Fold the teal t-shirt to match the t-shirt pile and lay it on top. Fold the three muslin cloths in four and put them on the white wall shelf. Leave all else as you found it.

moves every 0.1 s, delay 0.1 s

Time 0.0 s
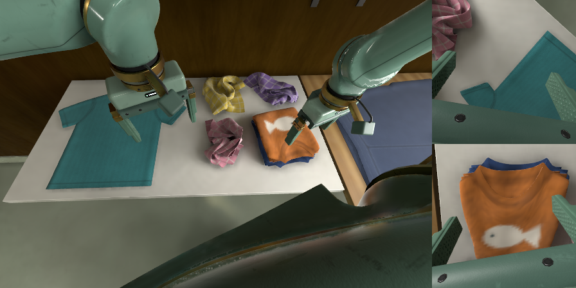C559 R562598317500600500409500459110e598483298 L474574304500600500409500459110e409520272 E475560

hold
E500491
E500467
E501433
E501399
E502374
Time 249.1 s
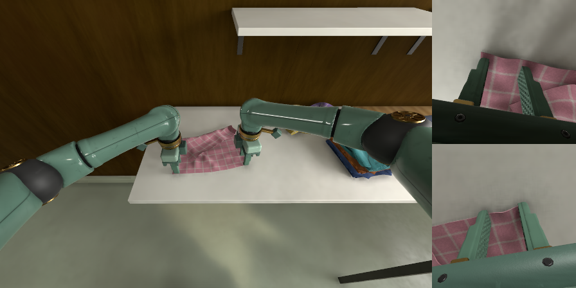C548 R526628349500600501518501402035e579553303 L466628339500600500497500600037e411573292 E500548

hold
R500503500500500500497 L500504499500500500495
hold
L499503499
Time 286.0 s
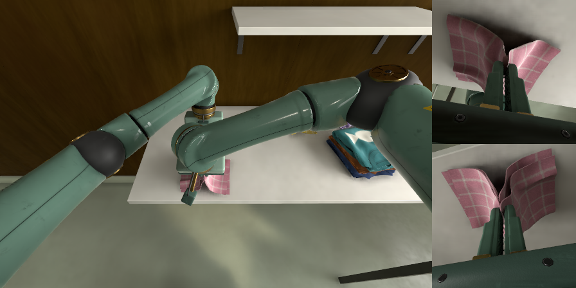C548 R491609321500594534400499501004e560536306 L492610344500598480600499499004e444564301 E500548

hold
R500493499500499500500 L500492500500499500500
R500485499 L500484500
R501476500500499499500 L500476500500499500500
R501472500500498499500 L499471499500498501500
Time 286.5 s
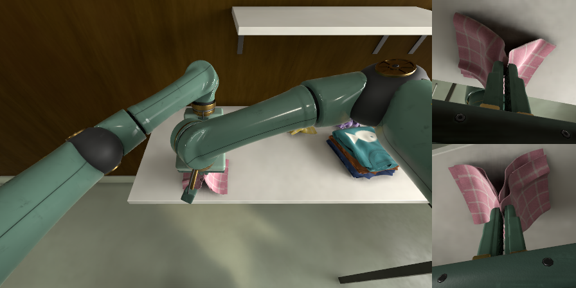C548 R491604321500594534400500500004e561532306 L492604344501598480600499500004e443560302 E500548

R502472500 L498471500
R502475500499497500500 L498475500499497500500
R503480500499493499500 L498480499499493499500
R504484501500488499500 L498484499500488499500
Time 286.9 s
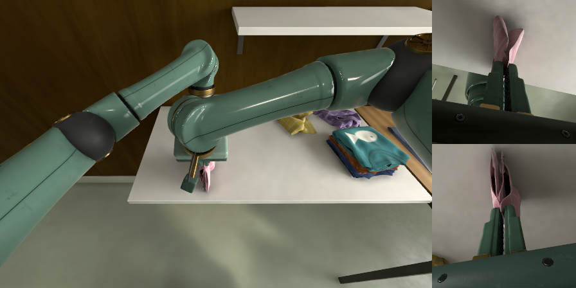C548 R492594321499594534400501494004e564525305 L491594344502598479600500506004e440553304 E500548

R506488501500486499500 L497487500500485499500
R508489502500485499500 L496488500499484499500
R509490502500484499500 L496489499499484499500
R510491503500484499500 L495490499500484499500
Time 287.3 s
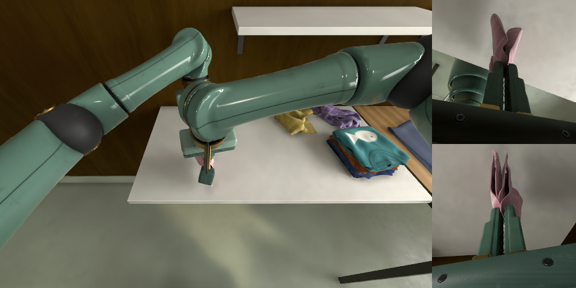C548 R495589322493594533404502473004e571525304 L490589344508598480596498527004e435550305 E500548

R510491503500484498500 L495491499500484499500
R510492504500484498500 L496492499500484498500
R509491504500484498500 L497491499500484498500
R509491504501485498500 L498491499501485498500
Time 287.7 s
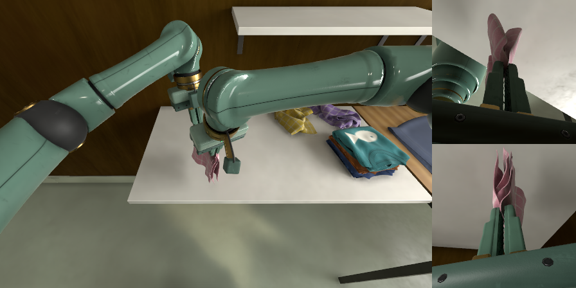C548 R499585324488595530413504451004e578527303 L488585343514597482587496549004e429549304 E500548

R508491504501485498500 L499491499501484498500
R508492505501485497500 L499492498501484497500
R508492506502484497500 L499492497502484497500
R508493506502484497500 L498492497502485497500
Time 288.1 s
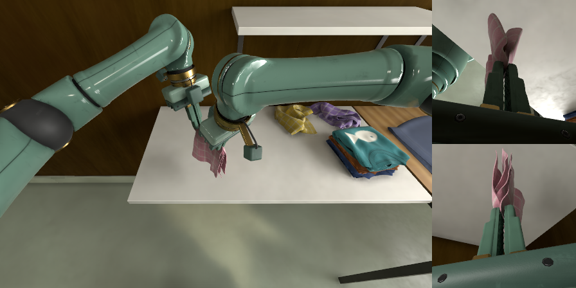C548 R503582326484594529426508433004e583528302 L488582343521597489574492567004e423548303 E500548

R508492505502484498500e512507497 L499492497502485497500
R508492506502485498495e511507497 L500492497501484497500
R507492507502485497500e509506498 L500492497501484498500
R507492508502485497500e507504498 L499491497502485498500
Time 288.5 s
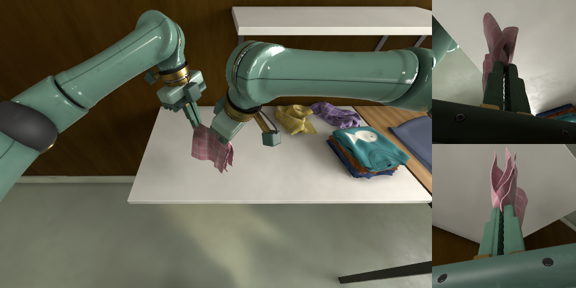C548 R506579329481594528443513419003e588530301 L487579342526596496556488582004e418547302 E500548

R507491508503484498500 L500491497503485498500
R507490508504484498500 L501490497503484497500
R507491508504485498500 L501490497503484498500
R506491508503485498500 L501490497503485498500
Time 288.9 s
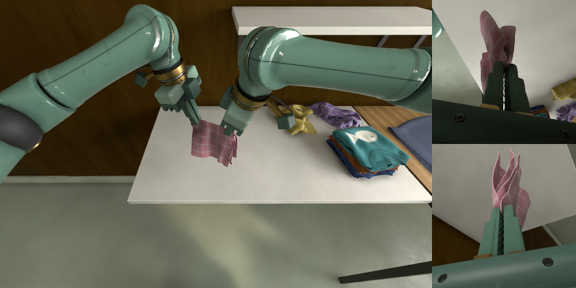C548 R509575332478594527464518409003e591532300 L487575341529595507536483592004e413546301 E500548

R506491509503485498500 L502490498503485498500
R506490510504485498500 L503491498503485498500
R506490510504484498500 L504490497504484498500e497496499
R505490510503485498500 L504490497504485498500
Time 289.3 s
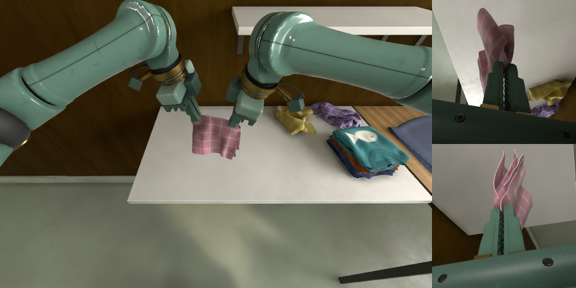C548 R511571336475593526485523404003e593533299 L489571340529594518515477596004e411543300 E500548

R504492508503488498500 L503491498503488498500
R503494506503491499500 L502494499502491499500
R502497503 L501497499501495499500
R501499501500498500500
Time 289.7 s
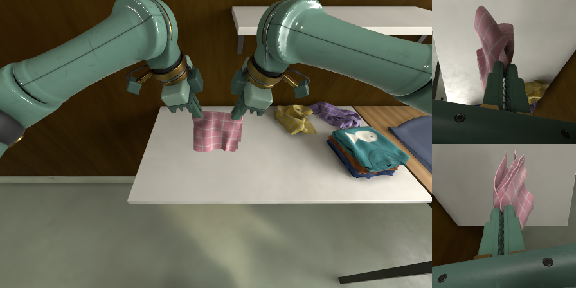C548 R513569339473593526499526404003e594534298 L490569339528593525501474597004e411542300 E500548

hold
hold
hold
hold
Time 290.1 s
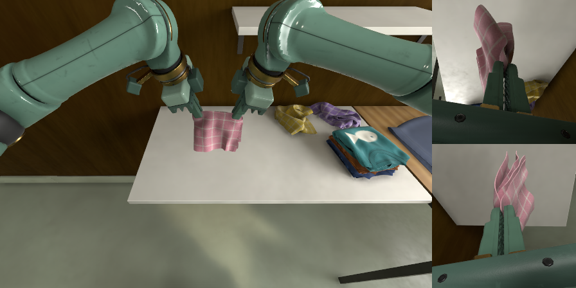C548 R513569339473593525500526403003e593534299 L490569339528593525501474597004e411542300 E500548

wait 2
R500498499 L500498499
R500495499e499495499 L500495499e500493499
R500491499e499490498 L500491499e500486497
R500486499e498486496 L500486498e500481496
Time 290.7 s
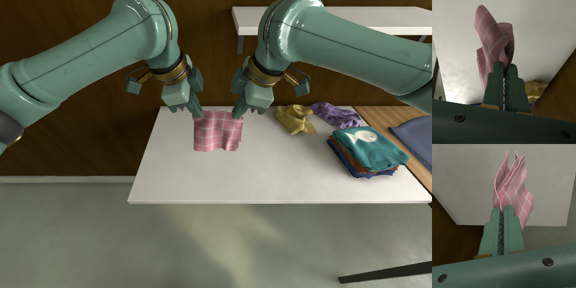C548 R513569339473593525499526403003e593532298 L490569340528593525501474597004e411540300 E500548

R500483498501500500500e498483495 L500483498e501479495
R500480499e498479494 L500480499e502476494
R500477499e497476494 L500476499e502474493
R500474499e497474494 L500474499e502472493
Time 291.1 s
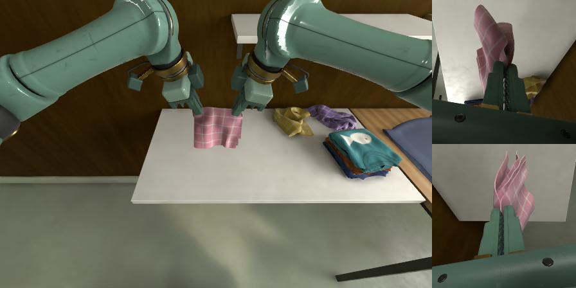C548 R513568342473593526499527404003e593531299 L490568343528593524501474597004e411537301 E500548

R500473499e497475494 L500474499501499500500e502472494
R500476499e497477495 L500476499e502475494
R500479499e497479495 L499478499e502478494
R500478499e497478495 L499478500e503477494
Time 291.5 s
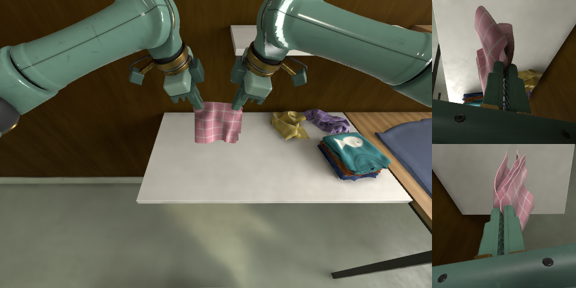C548 R512567346473593526499526404003e591530301 L490567346528593525500473596004e412535302 E500548

R500476500e497477495 L500477500e503475494
R500476500e497477495 L500477499500500500500e503475495
R500479499e497479495 L500478499e502477495
R500479499e497478495 L500478499e502477495
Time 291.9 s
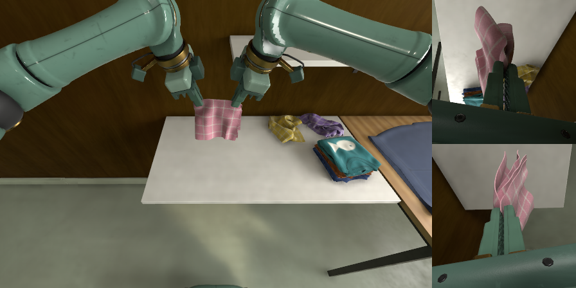C548 R512567350473593526499527404003e590530302 L490567350528593525501474596004e413534303 E500548

R500477500e497476495 L500476500e503476495
R500476499e497476496 L500476499e503475495
R500475499e497477496 L500476499e502475495
R500475500e497476496 L500475500e502475496
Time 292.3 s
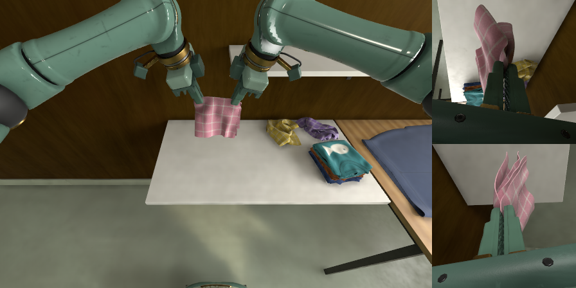C548 R512567353473593526499526404003e589530303 L490567353528593525500474597004e414534304 E500548

R500479500e497479497 L500479500e502478496
R501479500e498479497 L499479500e502478496
R500477500e498477496 L500477499e502477496
R500476499e497476497 L500475499e503476497
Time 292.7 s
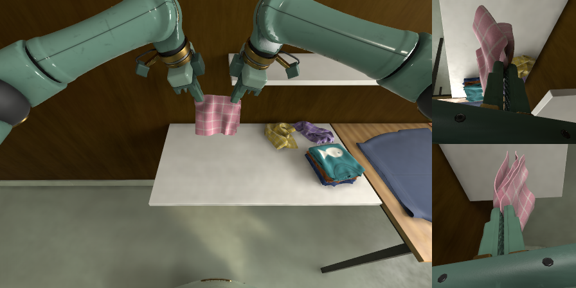C548 R513567355473593526499527404003e588530304 L490567356528593525500474596004e415534305 E500548

R500478499e498478497 L500478499e502477497
R500478500e498479497 L500479500e502478497
R500477500e497478498 L500478500e502477497
R500475499e497477498 L500475500e502475497
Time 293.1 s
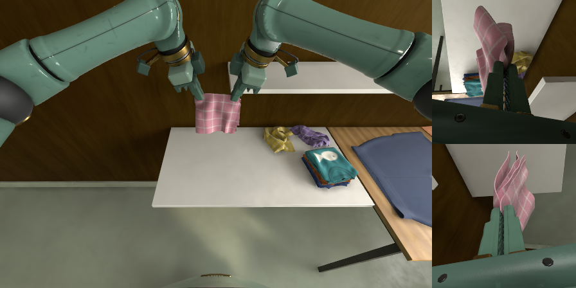C548 R512568358473593526499526404003e587531305 L490568358528593525501474596004e415534306 E500548

R500477499e498477498 L500476499e502476497
R500477499e498477498 L500477499e502476498
R500478500e498478498 L500478499e502477498
R500478500e498478498 L499478500e502478498
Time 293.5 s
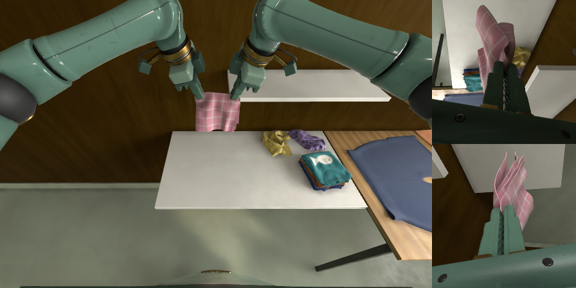C548 R512568359473593526499527404003e587531306 L490568359528593525500474596004e416534307 E500548

R500477500e498478498 L499476500e502477498
R500476499e498478499 L500476500e502476498
R501477499e498478499 L500477499500500500500e502476499
R501480499e499479499 L500479499e501478498
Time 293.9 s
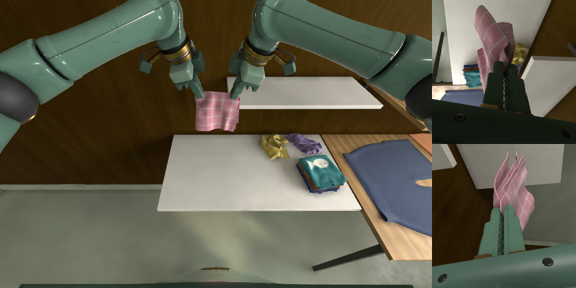C548 R512568361473593526499527404003e586532306 L490568361528593525500474597004e417534307 E500548

R500483500e499481499 L500483500e501481499
R500486500e498486500 L500487500e502486500
R500490499e499491500 L500491499e501492500
R500495499 L500494499e500494500
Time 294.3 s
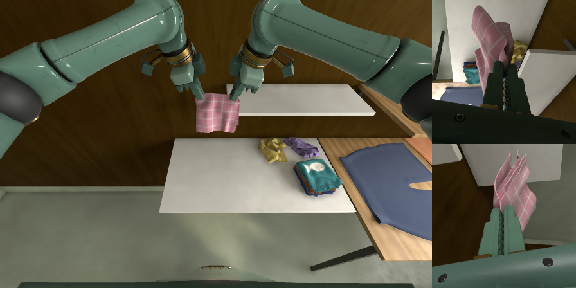C548 R512570362473593526499526404003e586534307 L490571362528593525501474597004e417537308 E500548

Le500498500
hold
hold
hold
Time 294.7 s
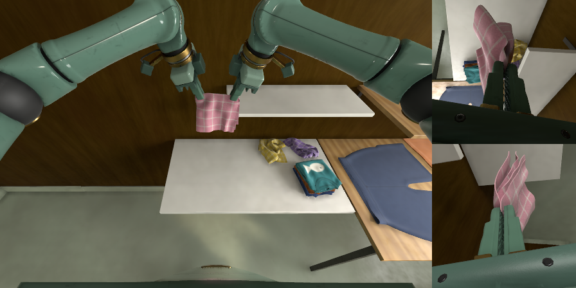C548 R512570362472593526499527404003e586534307 L490570362528593525501474597004e417537308 E500548

hold
hold
hold
B502498500
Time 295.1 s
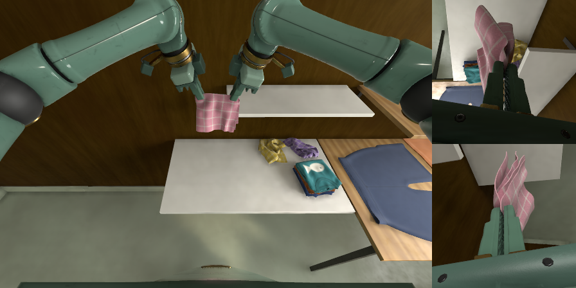C548 R512570361473593526499527404003e586534307 L490570362528593525501474597004e417537308 E500548

B506494500
B509490500
R502500502499500500500 B513485500
R502500501 B516481499
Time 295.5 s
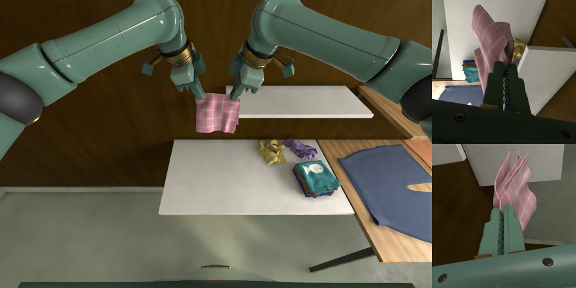C548 R513570362473593526499527404003e587534308 L490570362528593525501474596004e418537309 E500548

L501500500 B519478499
B521476500
B523474500
B525472499
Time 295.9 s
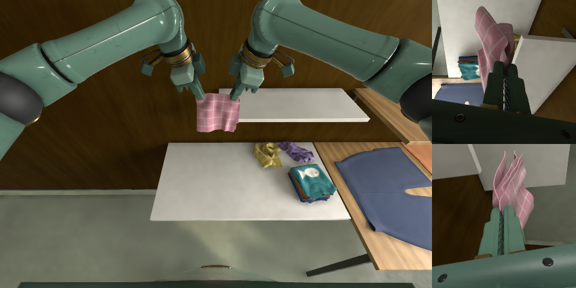C548 R512570362473593525499526403003e587534308 L490570362528593525501474597004e418537309 E500548

B525471499
B525472500
B525472500
B524474499
